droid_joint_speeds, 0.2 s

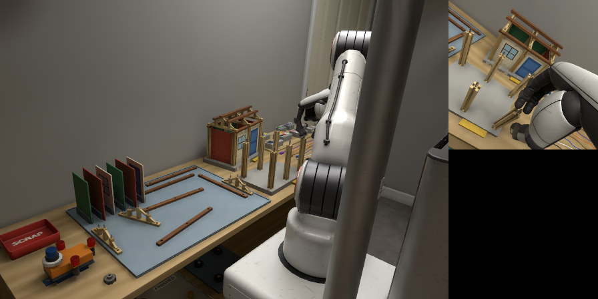R joints 69 36 73 18 75 -107, 419 -574 195, 0 1 -100, 100 3 0, 29, tips 21 42 176, 33 91 178, 9 92 178, -14 57 94, -30 55 85. Torso joints 580. Base. Camera -208 623 616, 63 -69 -36, -73 -68 4

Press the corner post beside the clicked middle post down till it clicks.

[0.00, 0.06, 0.08, 0.09, -0.12, -0.06, 0.79, 0.000, 0.000, 0.000, 0.000, 0.000, 0.000, 0.000, 0.000, 0.000, 0.000, 0.000, 0.000, 0.000, 0.000, 0.000, 0.000, 0.000, 0.000, 0.00]
